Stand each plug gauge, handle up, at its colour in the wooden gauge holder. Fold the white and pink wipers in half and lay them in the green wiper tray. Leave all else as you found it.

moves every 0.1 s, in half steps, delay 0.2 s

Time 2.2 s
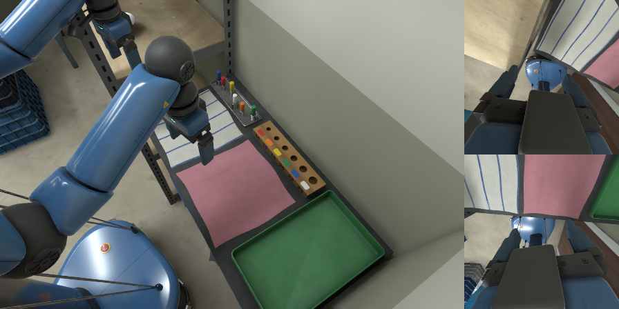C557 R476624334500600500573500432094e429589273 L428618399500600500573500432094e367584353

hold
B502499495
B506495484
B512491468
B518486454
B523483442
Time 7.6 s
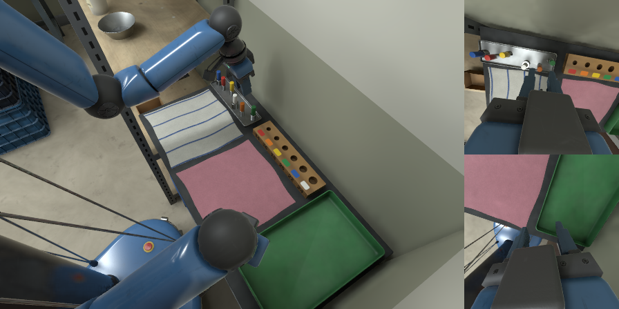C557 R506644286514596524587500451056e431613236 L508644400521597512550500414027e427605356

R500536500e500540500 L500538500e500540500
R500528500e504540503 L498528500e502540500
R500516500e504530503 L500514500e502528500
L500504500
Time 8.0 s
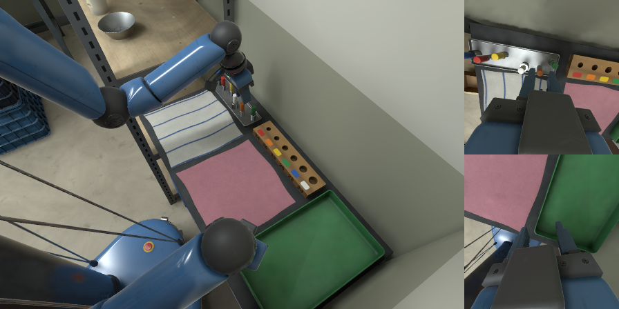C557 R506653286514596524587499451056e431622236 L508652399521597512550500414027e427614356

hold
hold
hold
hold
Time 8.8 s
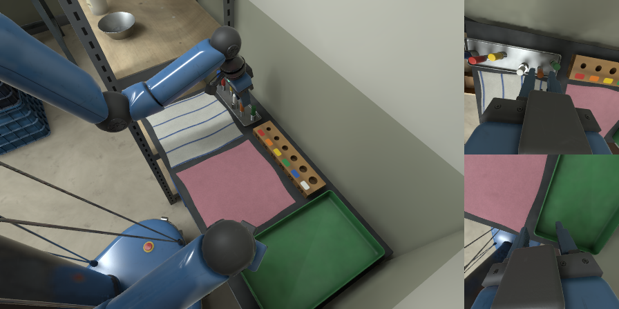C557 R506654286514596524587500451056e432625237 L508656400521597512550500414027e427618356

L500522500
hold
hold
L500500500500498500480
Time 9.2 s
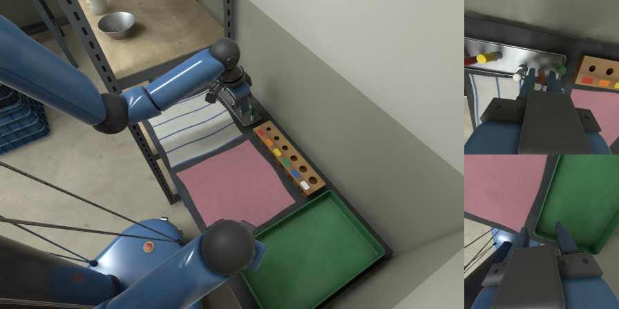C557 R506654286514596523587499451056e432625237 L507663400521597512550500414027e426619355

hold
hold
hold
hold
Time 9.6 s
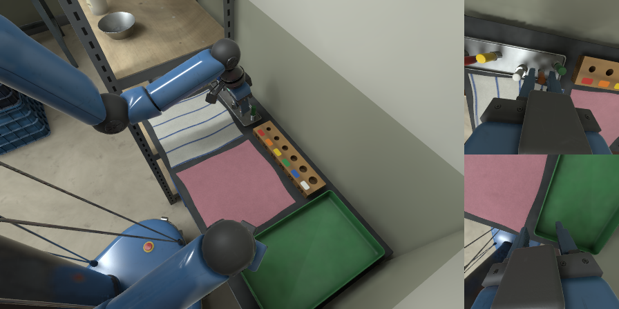C557 R506654286514596524587499451056e432625237 L507663400521597512551500414024e426619355

hold
L500494500
L500474500
L501452494
L508444469
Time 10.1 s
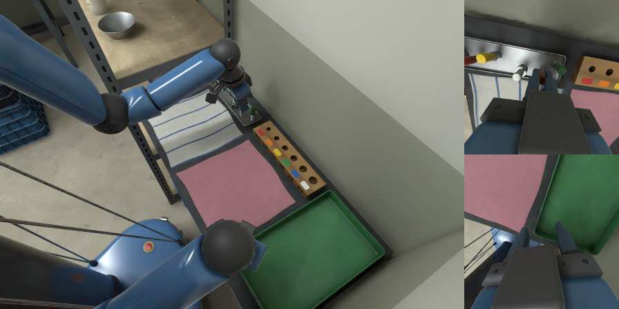C557 R506654286514596524587500451056e432625237 L507663400521597512551500414014e426618355

L520450441
L532472421
L546490413
L562498423
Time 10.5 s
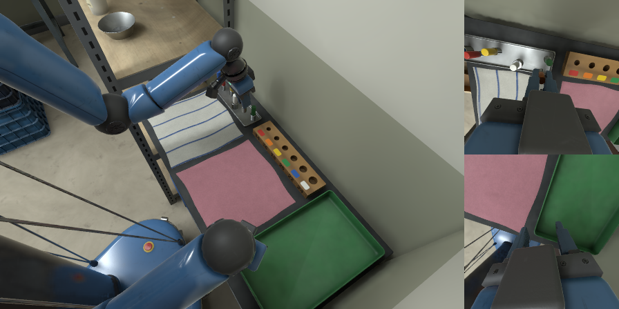C557 R506654286514596523587499451056e432625237 L509652393521597513551500414014e428618354

L578500436
L584502449
L577504460
L550518475
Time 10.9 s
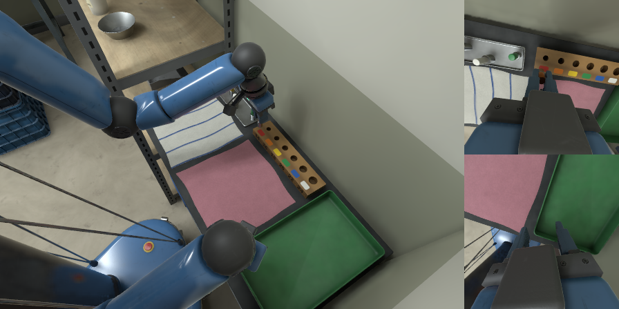C557 R506654286514596523587499451056e432625237 L523651376520597513551500414014e436615349

L522530490
L505522497
L500506500
hold
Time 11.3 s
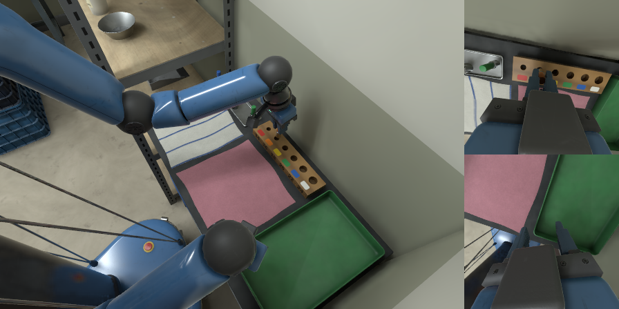C557 R506654286514596524587500451056e432625237 L535655370520597512551500414014e445610348

hold
hold
hold
hold
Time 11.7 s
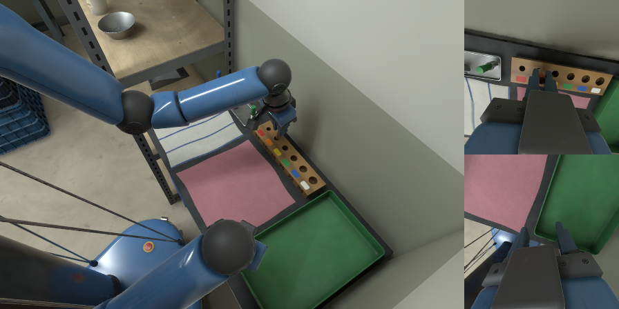C557 R506654286514596523587499451056e432625237 L535656370521597512551500414014e445610348

L495500503
L491500504
hold
hold
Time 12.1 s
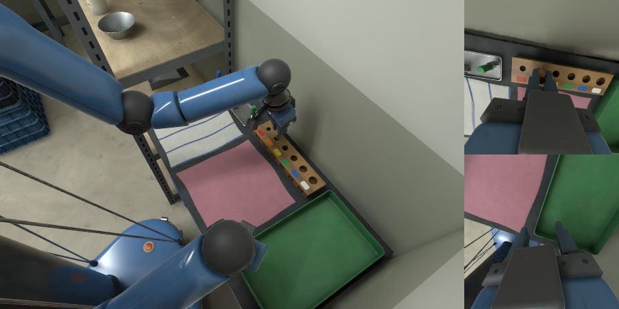C557 R506654286514596524587500451056e432625237 L534656371521597512551500414014e444610348

L500498500
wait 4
L500500500
L500504500
L500508500
L498510500
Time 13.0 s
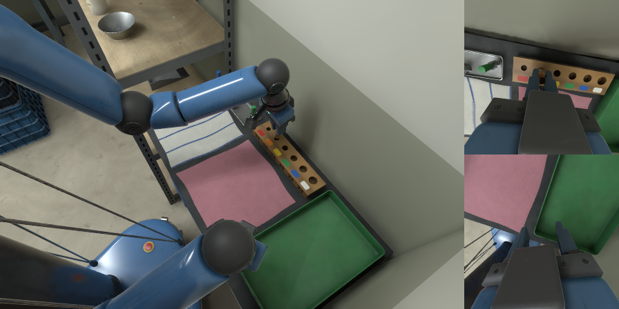C557 R506654286514596524587499451056e432625237 L534656371521597512551500414014e444611348

L498510500
L498510500
L500510500
L500510500
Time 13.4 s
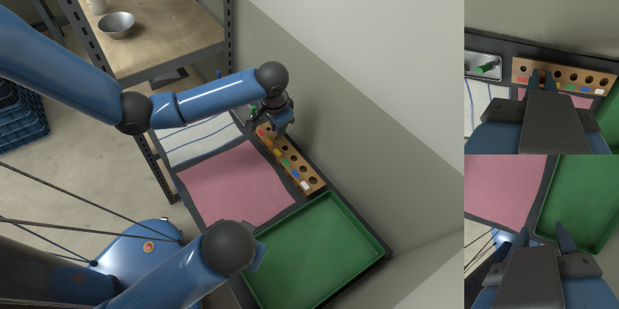C557 R506654286514596524587500451056e432625237 L533658371521597512551500414014e443611348

L500510500
L500510500
L500508500
L500504500
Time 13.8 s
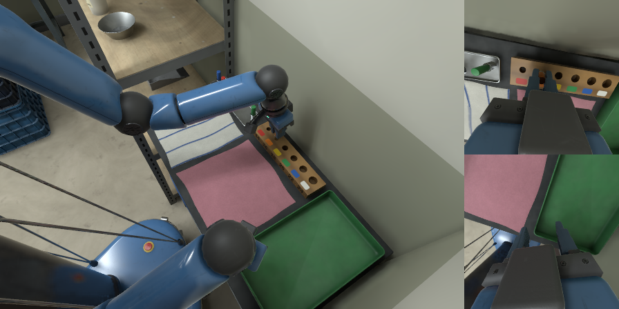C557 R506654286514596524587500451056e432625237 L534661371521597512551500414014e443611348

hold
hold
L500500500500500500513
hold
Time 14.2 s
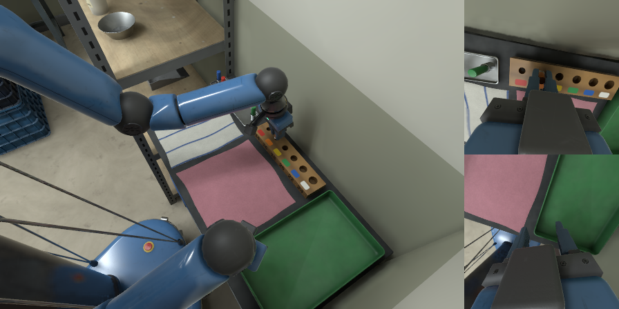C557 R506654286514596524587500451056e432625237 L534662371521597512551500414014e443611348

hold
hold
L498498500
L498478500
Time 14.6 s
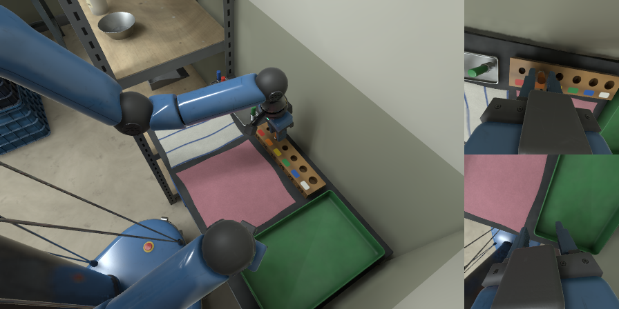C557 R506654286514596524587499451056e432625237 L534662371521597512551500414027e443611348

L500452500
L485442522
L463450554
L447474579
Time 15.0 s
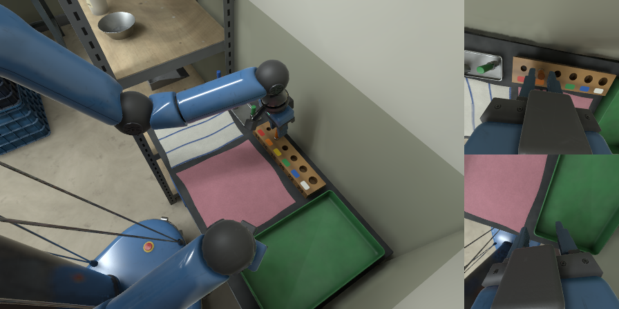C557 R506654286514596524587500451056e432625237 L533655372521597512551500414027e444611348

L443498589
L447514579500500500500
L459516563
L474512538
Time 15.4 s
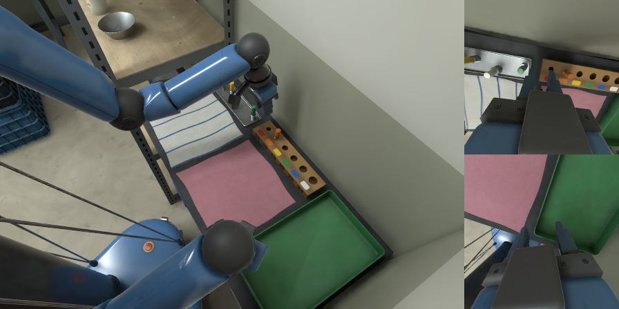C557 R506654286514596524587500451056e432625237 L522651388521597512551500414027e438613354

L489504514
hold
L500500500
hold
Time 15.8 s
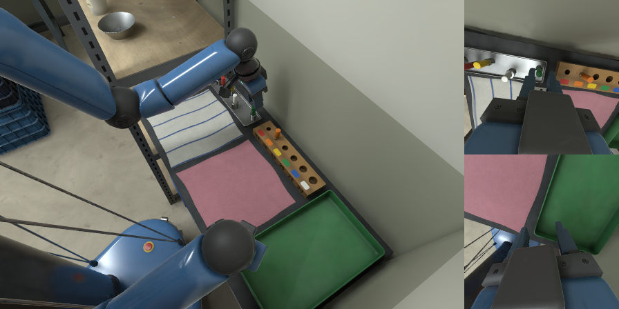C557 R506654286514596524587500451056e432625237 L517653395521597512551500414027e434615356

hold
L496518501
L493536503
L494544501
L498540500
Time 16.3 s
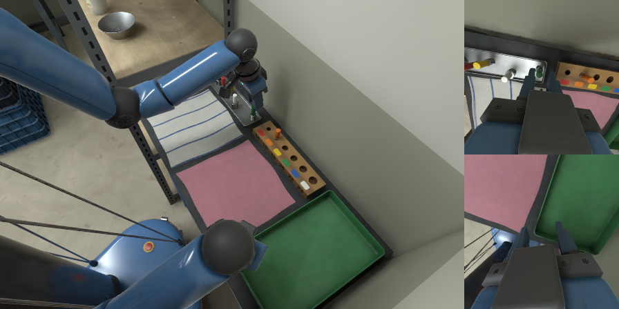C557 R506654286514596524587499451056e432625237 L517655396521597512551500414027e434615356

L500524500
hold
hold
L500498500500500500481
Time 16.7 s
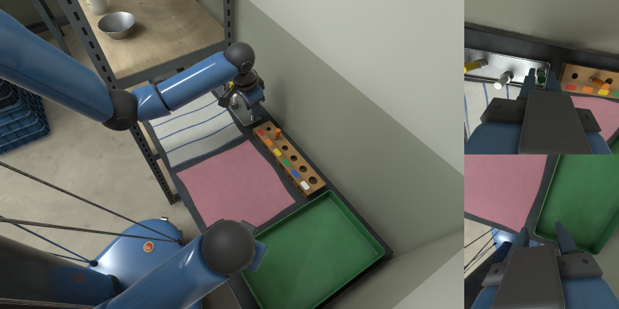C557 R506654286514596523587499451056e432625237 L516663396521597512551500414027e432616355

hold
hold
hold
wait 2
L500494500
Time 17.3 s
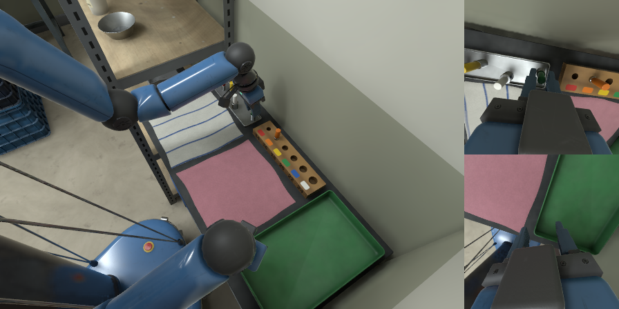C557 R506654286514596524587499451056e432625237 L516663396521597512551500414016e432616355

L500474500
L501450494
L506444469
L514452440
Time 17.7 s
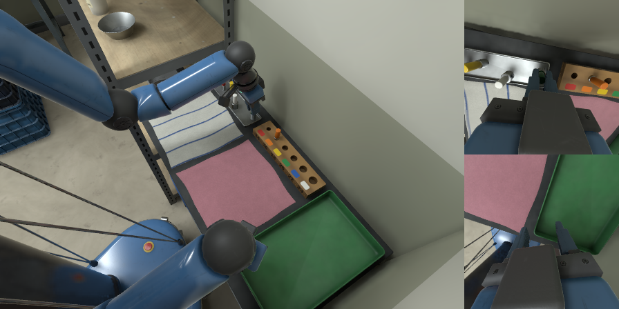C557 R506654286514596523587500451056e432625237 L516661396521597512551500414014e432616356

L523472417
L529490406
L539498406
L551500410
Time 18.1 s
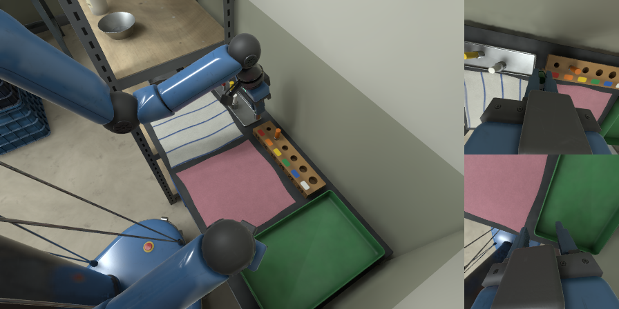C557 R506654286514596523587499451056e432625237 L519651384521597513551500414014e434615352

L563500419
L571498429
L574498437
L568502444
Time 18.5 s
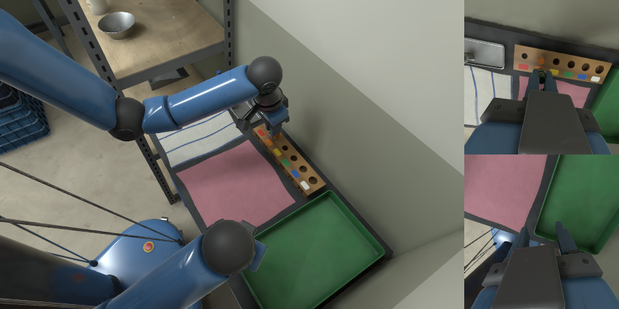C557 R506654286514596523587499451056e432625237 L530651365520597513551500414014e441612346

L544518464
L517530485
L502522498
L500506502
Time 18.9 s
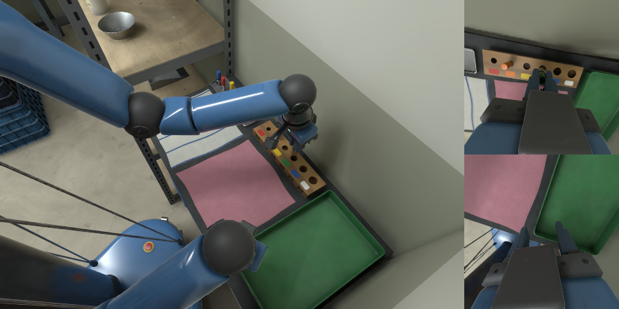C557 R506654286514596524587500451056e432625237 L544653353520597513551500414014e453605341

L500500502
hold
hold
hold
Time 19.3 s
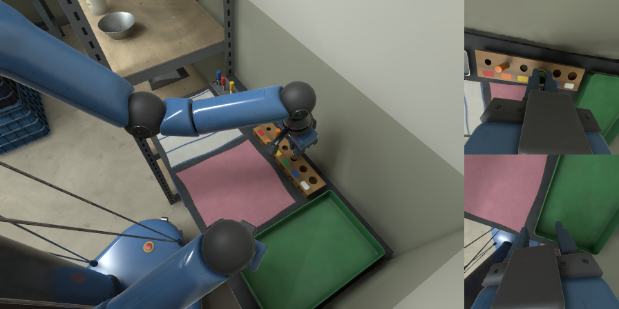C557 R506654286514596523587499451056e432625237 L545656353521597512551500414014e453605341

hold
hold
L498502500
L498506498
L498508498
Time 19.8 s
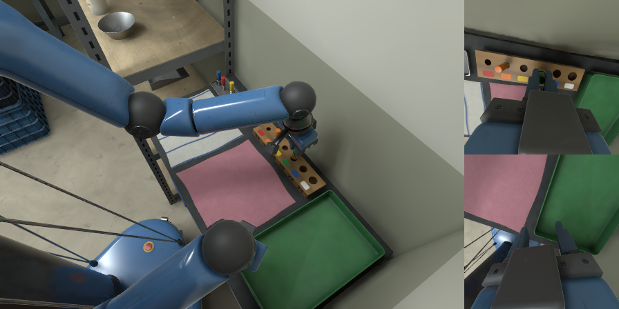C557 R506654286514596523587499451056e432625237 L545656353521597512551500414014e453605341

L500510500
L498510500
L498510500
L500510500
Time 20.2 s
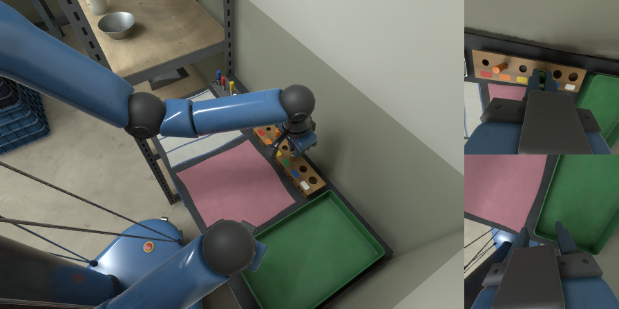C557 R506654286514596524587500451056e432625237 L545658352521597512551500414014e453605341

L500510500
L500510500
L498510500
L500506500
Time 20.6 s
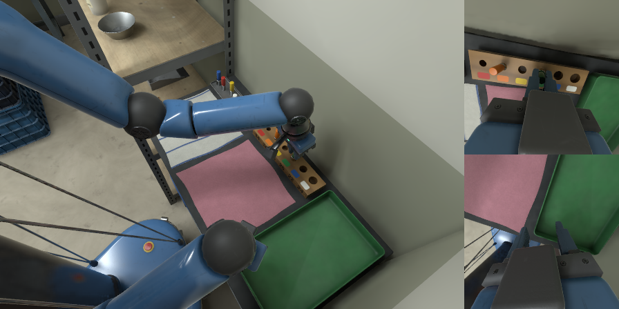C557 R506654286514596524587500451056e432625237 L545661352521597512551500414014e453605341

L500502500
hold
hold
L500498500500500500513
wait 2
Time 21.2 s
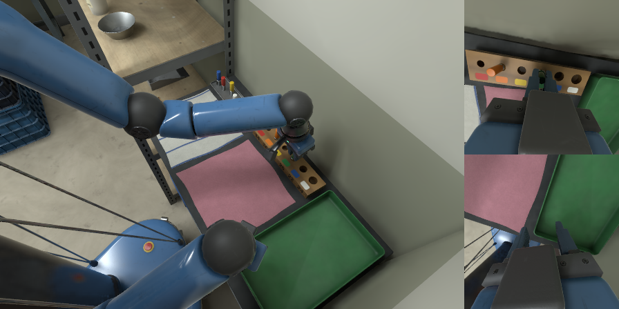C557 R506654286514596524587500451056e432625237 L545662352521597512551500414014e452605341

hold
hold
hold
L500492500
L500470500
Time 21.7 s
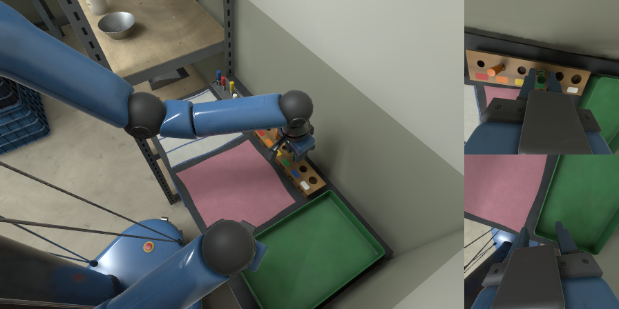C557 R506654286514596524587499451056e432625237 L545662352521597512551500414027e453605341

L493452507
L476450530
L458460555
L445478573500500500500
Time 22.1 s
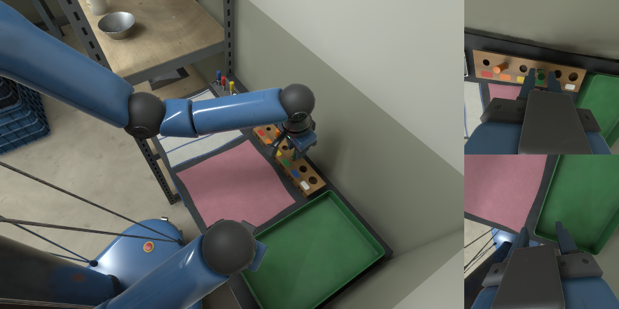C557 R506654286514596524587500451056e432625237 L544656353521597512551500414027e452605342

L439490580
L437496581
L437498581
L439502582
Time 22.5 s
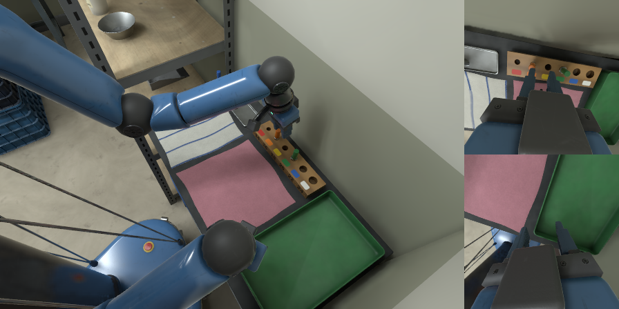C557 R506654286514596524587500451056e432625237 L533650367521597512551500414027e444611347

L439504580
L439506580
L439510582
L439512582
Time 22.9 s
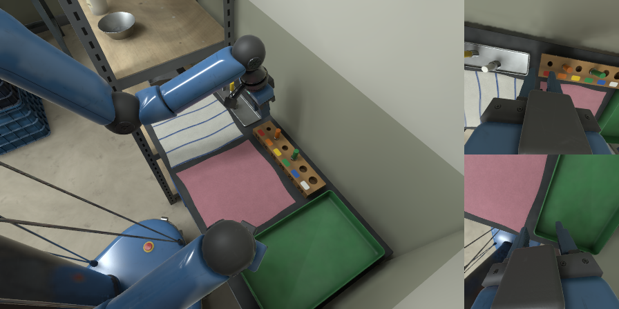C557 R506654286514596524587500451056e432625237 L519650385521597512551500414027e434615353

L442512576
L453508562
L465506544
L482504521
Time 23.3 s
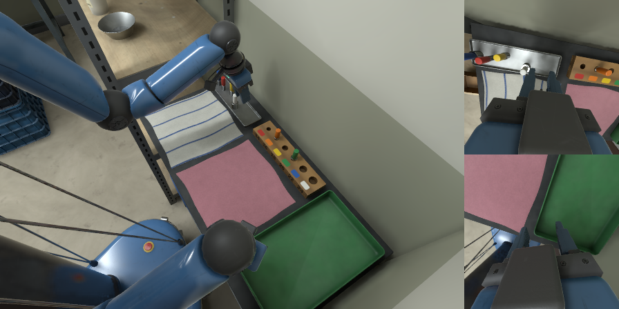C557 R506654286514596524587500451056e432625237 L506653403521597512551500414027e427617357

hold
hold
hold
hold
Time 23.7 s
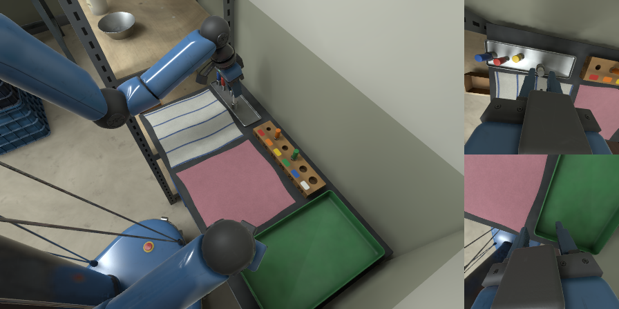C557 R506654286514596524587499451056e432625237 L501654409521597512551500414027e425618359

L502518502
L502538502
L500544502
L500538500
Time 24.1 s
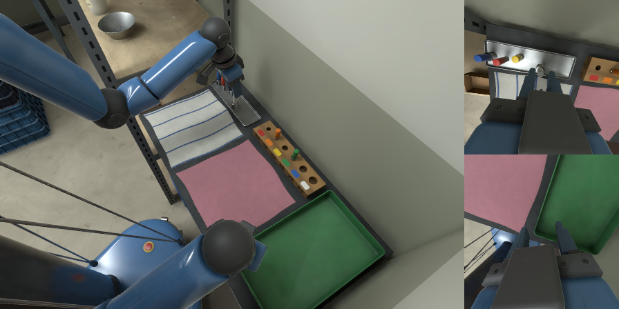C557 R506654286514596524587499451056e432625237 L502655409521597512551500414027e425618359

L500522500
hold
hold
L500500498500500500481
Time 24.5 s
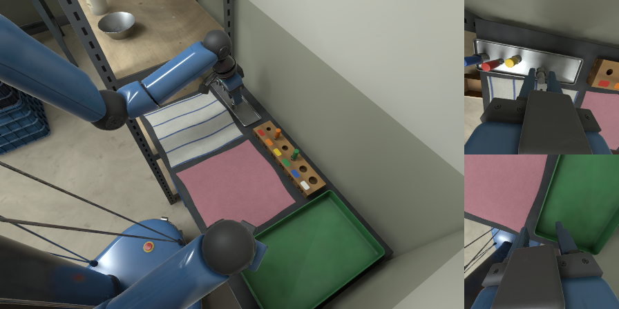C557 R506654286514596523587499451056e432625237 L502663409521597512551500414027e424619358

L500500498
hold
hold
hold
hold
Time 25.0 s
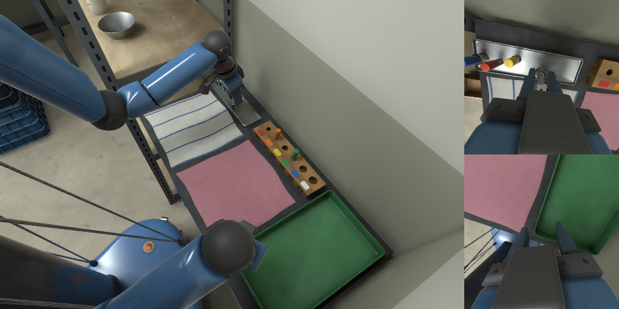C557 R506654286514596524587499451056e432625237 L502663409521597512551500414024e424619358

L500494500
L500474500
L501450496
L507440475
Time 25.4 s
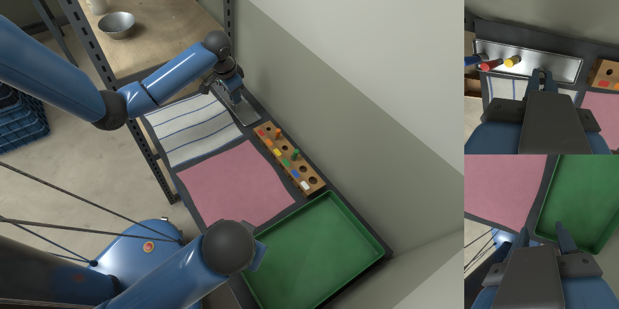C557 R506654286514596524587500451056e432625237 L502663409521597512551500414014e424619358

L514442450
L523464425
L529488408
L532500402
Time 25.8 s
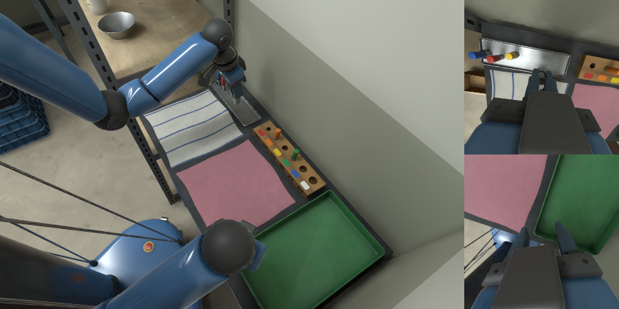C557 R506654286514596523587499451056e432625237 L503651404521597513551500414014e426618357

L534500401
L538500404
L543498409
L550498412
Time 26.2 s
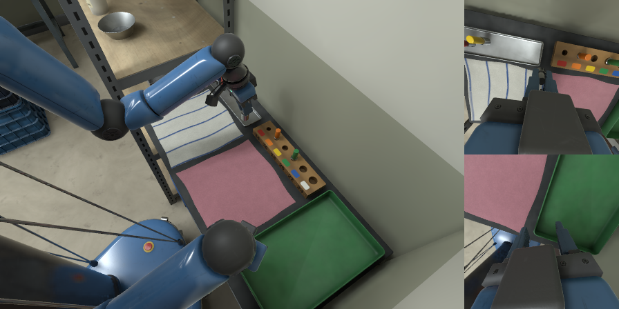C557 R506654286514596523587499451056e432625237 L510650383521597513551500414014e427619350

L558500416
L565498421
L572498425
L577498432
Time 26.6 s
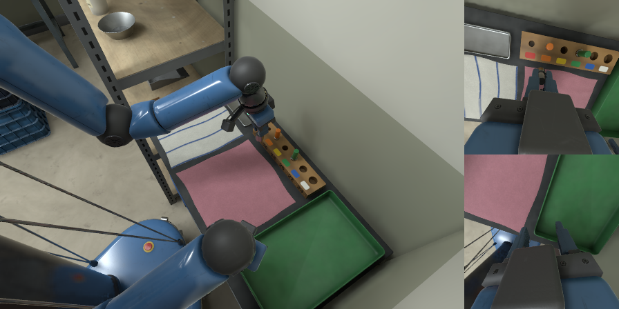C557 R506654286514596523587499451056e432625237 L521650363521597513551500414014e434617344

L578498436
L580498438
L581498441
L574500446
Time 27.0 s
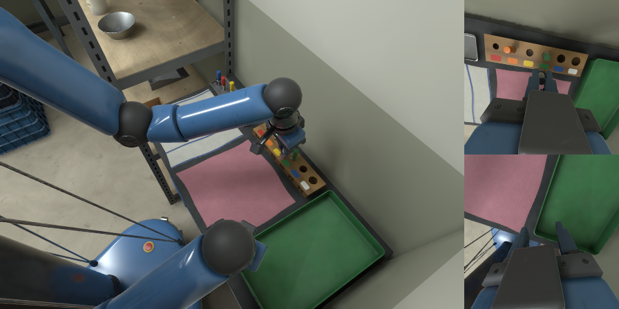C557 R506654286514596523587499451056e432625237 L538650347520597513551500414014e447609339

L562506453
L538522473
L514532491
L502524500
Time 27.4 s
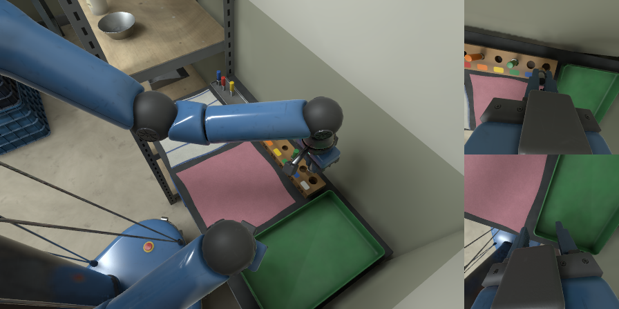C557 R506654286514596523587499451056e432625237 L554651335520597513551500414014e462596334

hold
hold
hold
hold
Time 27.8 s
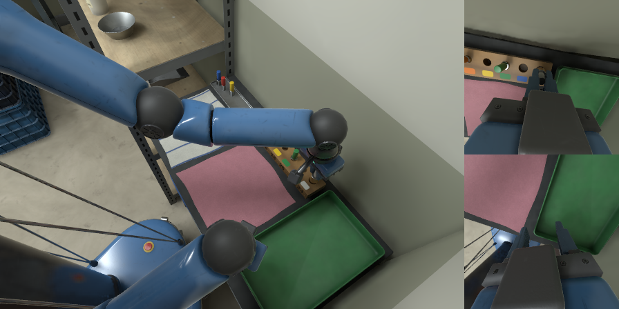C557 R506654286514596523587499451056e432625237 L556656334521597512551500414014e464594333

hold
hold
L498502502
L498504502
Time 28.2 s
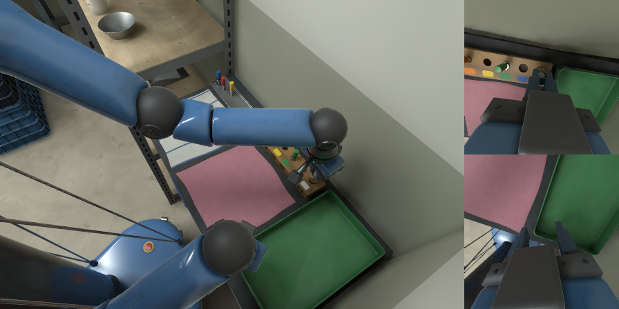C557 R506654286514596524587500451056e432625237 L556656334521597512551500414014e464594333

L500508500
L500510500
L500510500
L498510500
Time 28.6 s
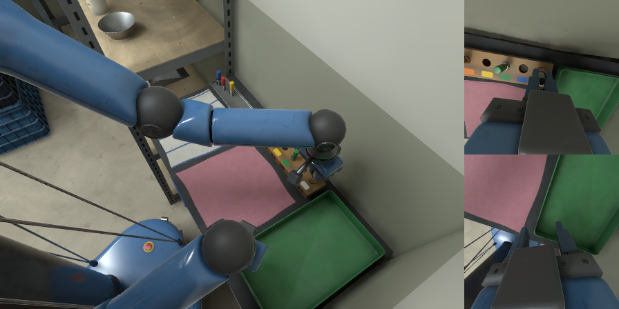C557 R506654286514596524587499451056e432625237 L556658334521597512551500414014e464594333

L500508500
L498510500
L500510500
L500510500
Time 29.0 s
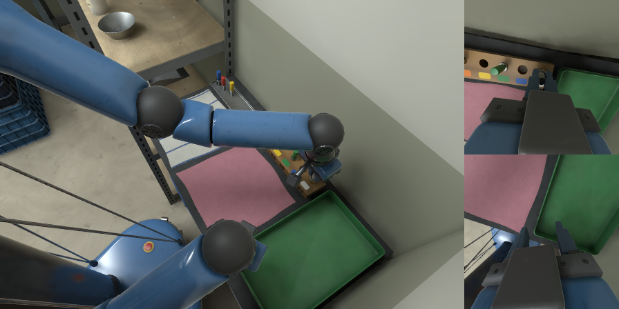C557 R506654286514596524587500451056e432625237 L556660334521597512551500414014e464593333

L500506500
hold
L500500500
hold
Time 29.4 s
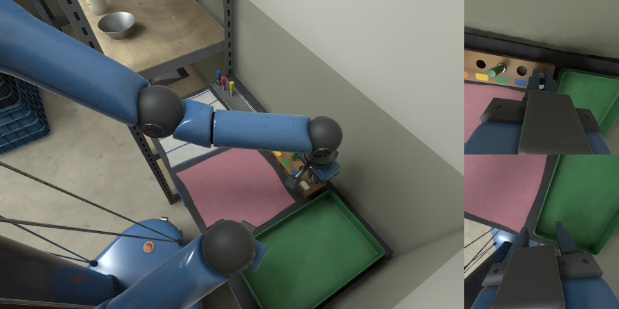C557 R506654286514596524587500451056e432625237 L556662334521597512551500414014e465593333

hold
L498498500500500500513
hold
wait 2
L500500500
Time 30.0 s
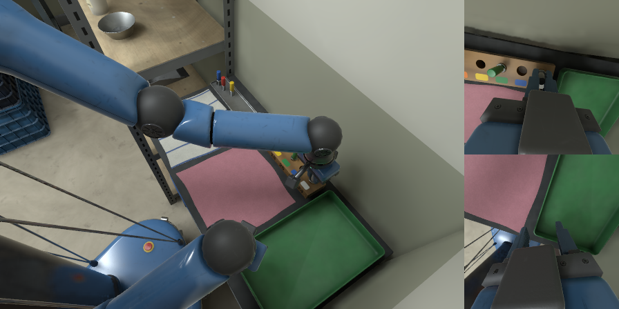C557 R506654286514596524587500451056e432625237 L556662334521597512551500414015e464593333

hold
L500492500
L500470500
L494452509
